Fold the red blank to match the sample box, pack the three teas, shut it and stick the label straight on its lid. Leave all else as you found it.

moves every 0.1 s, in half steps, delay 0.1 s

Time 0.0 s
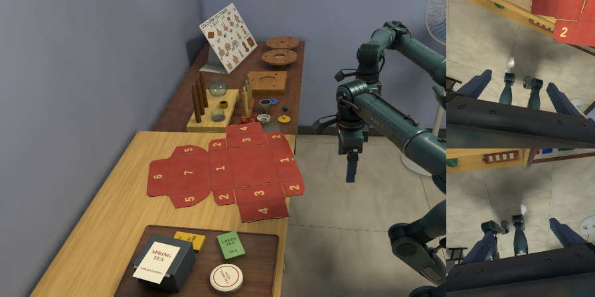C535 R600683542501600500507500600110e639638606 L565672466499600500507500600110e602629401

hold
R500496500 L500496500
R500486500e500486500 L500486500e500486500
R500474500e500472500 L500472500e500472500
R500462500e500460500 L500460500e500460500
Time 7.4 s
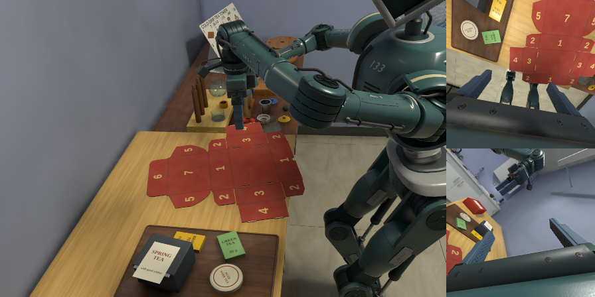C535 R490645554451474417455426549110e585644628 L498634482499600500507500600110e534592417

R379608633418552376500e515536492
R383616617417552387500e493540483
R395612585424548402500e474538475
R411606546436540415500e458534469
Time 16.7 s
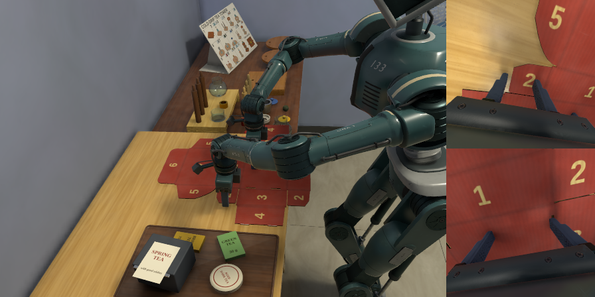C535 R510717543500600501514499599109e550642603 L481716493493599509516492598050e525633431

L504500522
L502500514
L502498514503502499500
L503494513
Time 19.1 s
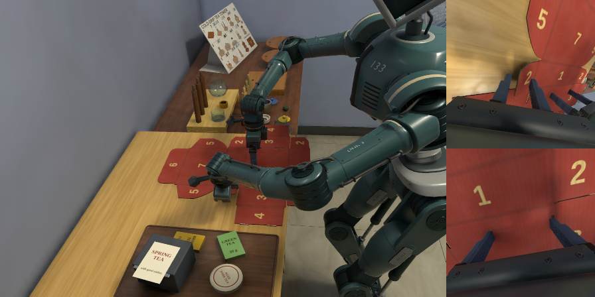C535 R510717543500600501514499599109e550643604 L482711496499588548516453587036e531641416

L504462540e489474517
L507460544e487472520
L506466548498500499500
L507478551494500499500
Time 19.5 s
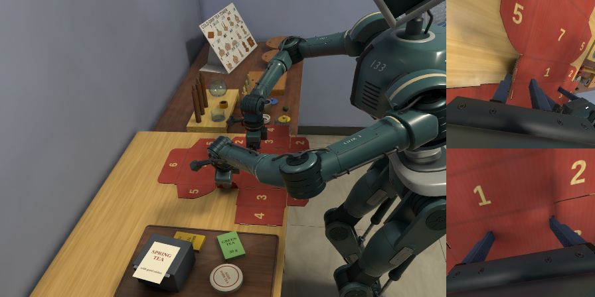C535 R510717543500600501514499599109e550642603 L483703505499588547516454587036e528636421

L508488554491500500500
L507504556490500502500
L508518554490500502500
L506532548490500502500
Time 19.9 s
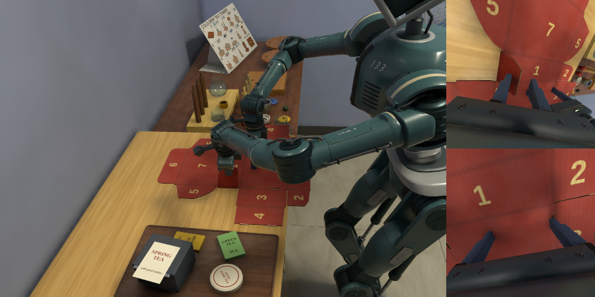C535 R510717543500600501514499599109e550642603 L485703517498591541516460590036e525635432

L506542541488500501500
L503552529487500503500e498514555
L502550517487500503500e500508543
L498504495490500502500
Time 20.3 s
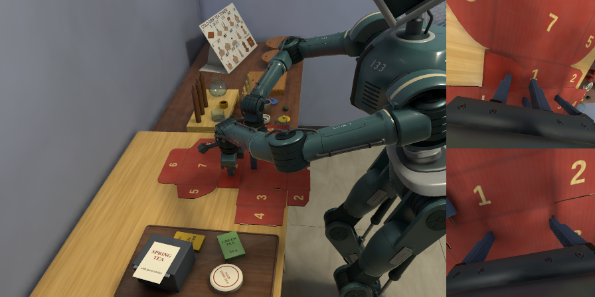C535 R510717543500600501514499599109e550642603 L486712523497595532517469593036e525637444

L493450474490500502500
L489424460490500502500
L490422459491500500500
L490424454491500500500
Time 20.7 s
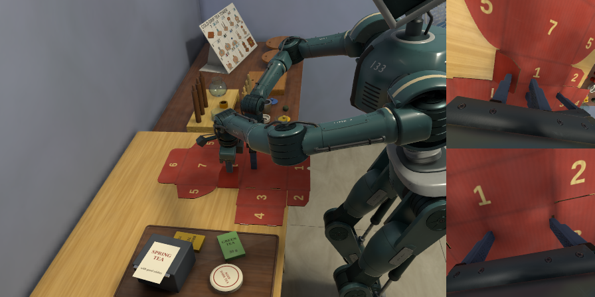C535 R510717543500600501514499599109e550643604 L485698516495597526517475595036e524628438

L490434454493500501500e500448466
L492460471496500500500e501466480
L497486489
hold
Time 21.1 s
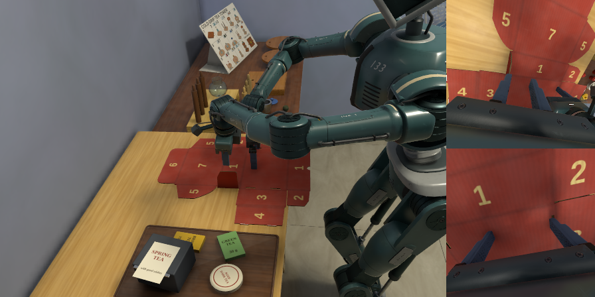C535 R510717543500600501514499599109e550643604 L484689510495597522517479596036e524621433

hold
L497502501
hold
L497504501
hold
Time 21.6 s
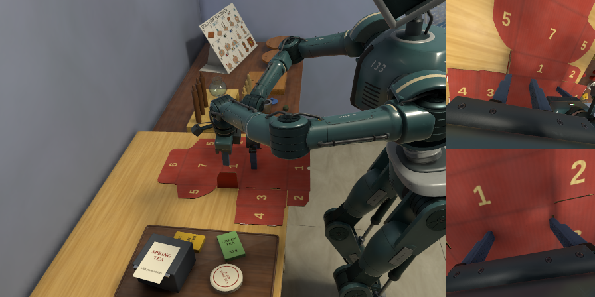C535 R510717543500600501514499599109e550642604 L484689510495597522517479596036e524622434

hold
L497502501
hold
L497502501
L519502490501500498524
L557500469506502497500
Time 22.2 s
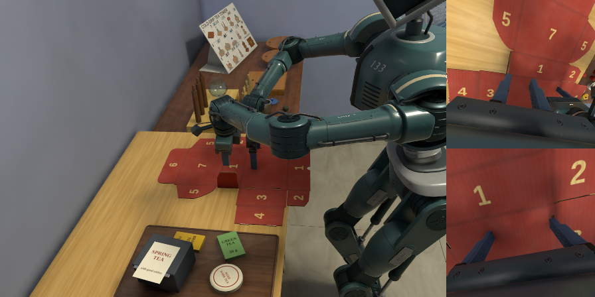C535 R510717543500600501514499599109e550642603 L485689509495597522517479596037e524622432

L584498451512502495500
L593498447513500493500
L595500448511500492500e534496407
L596500449511502492500e540496410
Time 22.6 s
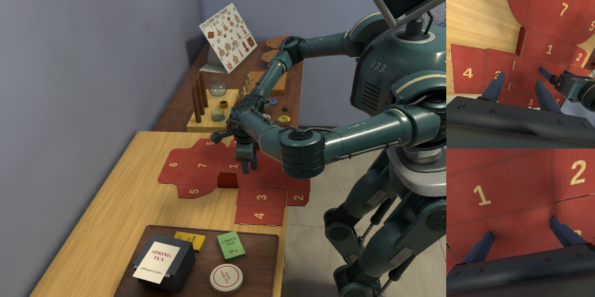C535 R510717543500600501514499599109e550643604 L502689500499596529517471594060e528621417

L595498448513502493500e546498416
L595498448511502492500
L595500448511502492500
L595508448511502492500
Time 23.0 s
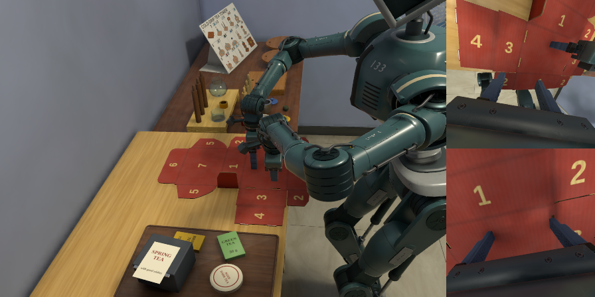C535 R510717543500600501514499599109e550642603 L525688487504592538516462591060e540622395

L578532459511502492500
L548568477
L522596493502500496500e503540499
L506606501e490544515
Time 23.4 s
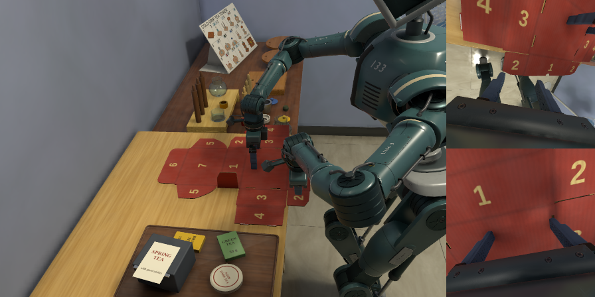C535 R510717543500600501514499599109e550642604 L537701481507590543516456589060e547629387

L500594509e484542523
L502572519
L503546529
L504520536
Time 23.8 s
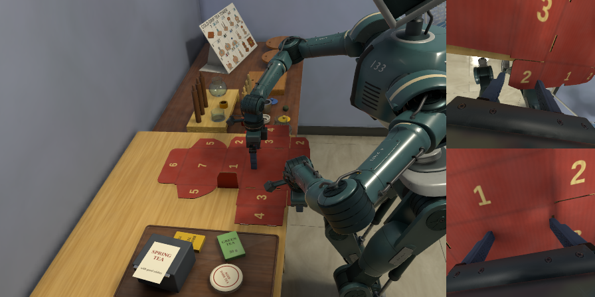C535 R510717543500600501514499599109e550642604 L538717485508590543516456589060e543637393

L501492528503500499476
L498464508507500499500
L498446508509500500500
L499444524
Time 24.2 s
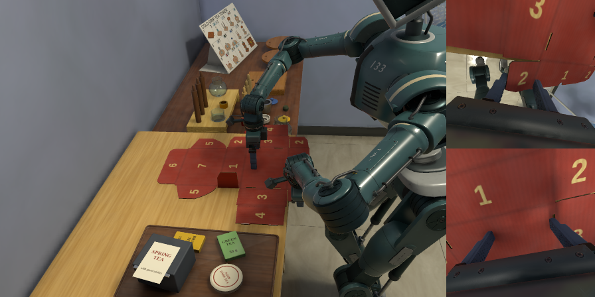C535 R509717543500600501514499599109e550642604 L538712487508589545515454588042e543635393

L504450540
L506458548e470484536
L507468551497500501500
L508480554493500501500
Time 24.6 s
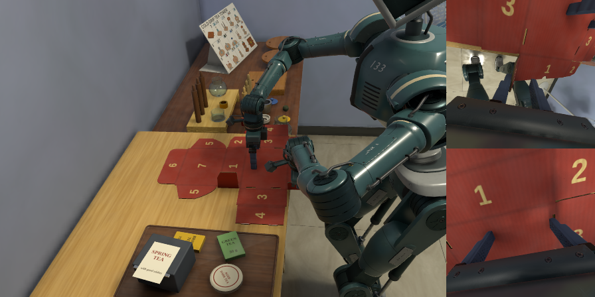C535 R509717543500600501514499599109e550642603 L539703495508589546515454587036e540633397

L507494556491500500500
L507510556490500502500
L507524551490500502500
L506536546488500501500
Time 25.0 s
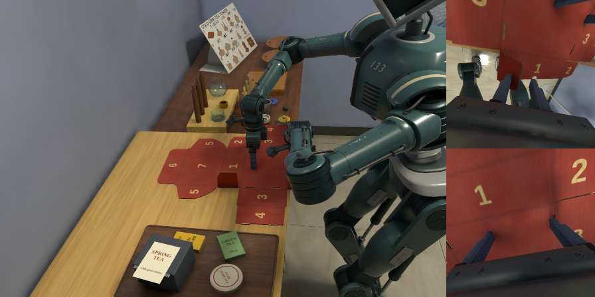C535 R509717543500600501514499599109e550642603 L541704508506592538516461591036e530634414

L505546534488500501500
L503554524488500501500e489522553
L500530504488500501500
L495474484490502502500
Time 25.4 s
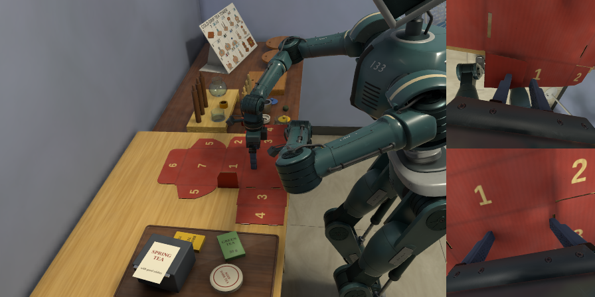C535 R509717543500600501514499599109e550642603 L542712513506595530516470594036e527638425

L492434467493498501504
L489426456494490499500
L489432447495482497500
L487436442497476494500e520454440
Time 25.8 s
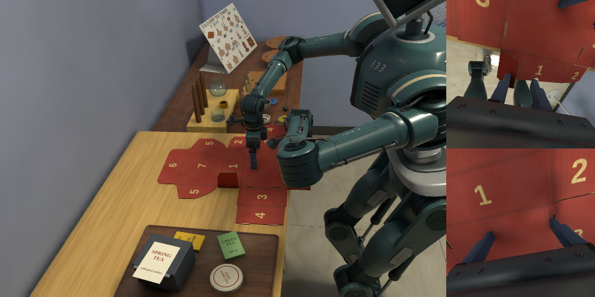C535 R509717543500600501514499599109e550642603 L541698504504597526510474596040e528628417

L491454452497480492500
L494478477498490495500
hold
L499502502500500500500
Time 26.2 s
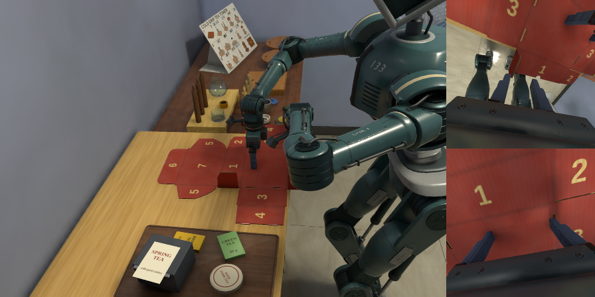C535 R509717543500600501514499599109e550642603 L540691498505597525500475597040e531624410

L499502502
hold
L499502506501486498540
L502504514503460495500
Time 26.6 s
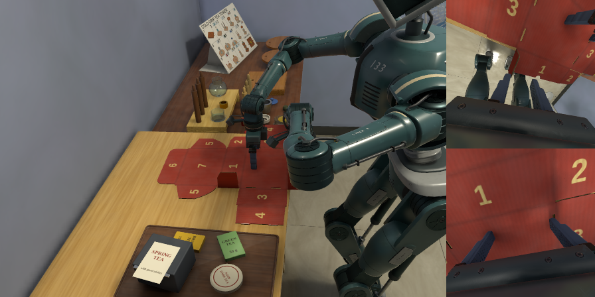C535 R509717543500600501514499599109e550642603 L540691498504596526496474597046e531624410

L503508520505442491500
L504508522506434489500
L504508522506434489500
L505508521506434489500e495520518
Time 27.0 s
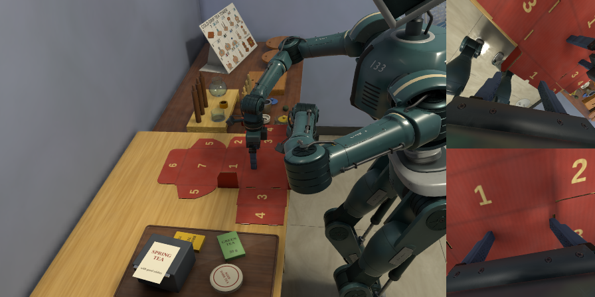C535 R509717543500600501514499599109e550642603 L541693503498595530453472584080e530629413

L503508520505434491500e493520521
L503508520505434491500e494528524
L502508519505442491500e498538521
L502508514504454493500e510568512
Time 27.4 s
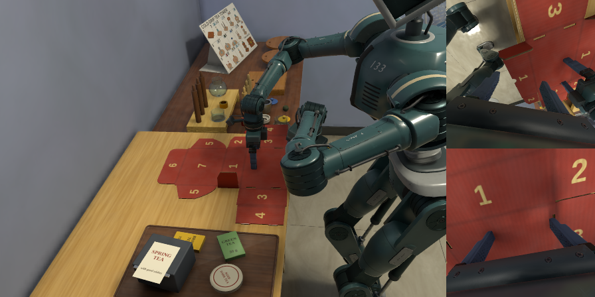C535 R509717543500600501514499599109e550643603 L542694507490595531422473556080e529632416

L501508512505464496500e533620506
L500510509505466496500e557654512
L500532509503464495500e576658519
L500558509503464495500e589642524
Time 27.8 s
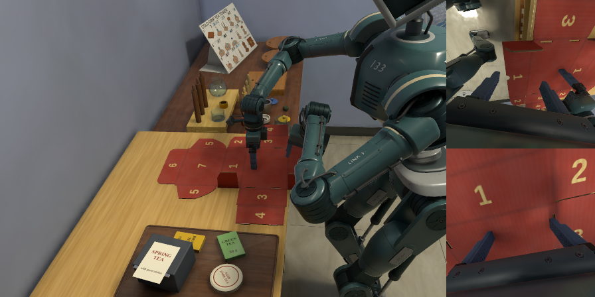C535 R509717543500600501514499599109e550642603 L543696509485594531408476531080e535655419

L501552507502474496500e569592515
L501526503e532538508
Le508506502
L497502501500500500500
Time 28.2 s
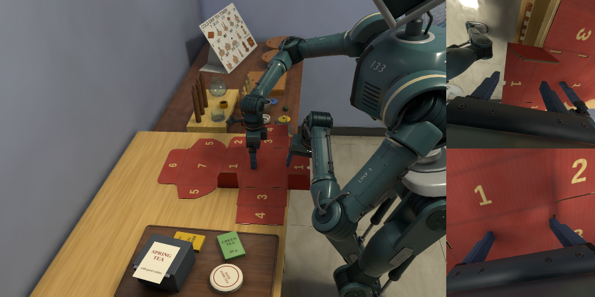C535 R509717543500600501514499599109e550642603 L543704510483594529404477517080e549675422

hold
L499518502e512512499
L498538504e530528500
L497552505e542536501
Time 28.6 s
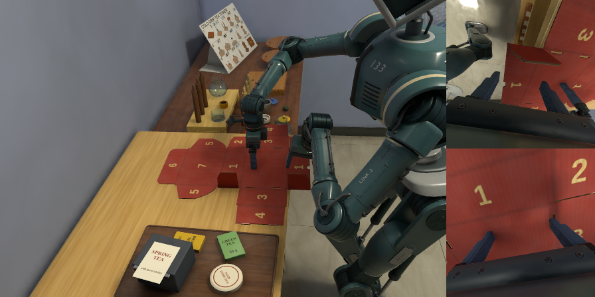C535 R509717543500600501514499599109e550642603 L543708510483594529404478517080e552678422

L497552505500498500500e546536503
L493538505e534528504
L482518504e519516507
L475504505e507508508
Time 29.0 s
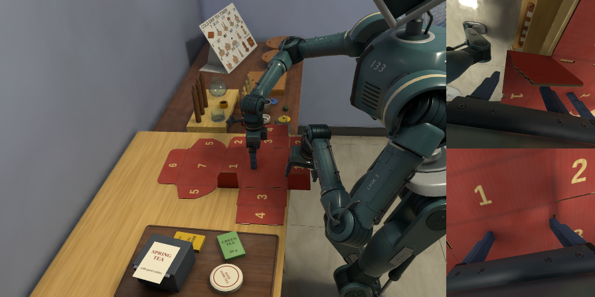C535 R509717543500600501514499599109e550642603 L541716512483594529404477516080e559684423

L476500503e504506509
L478494502e506506510
L482488504501500503489e506506510
L491478504e502504510
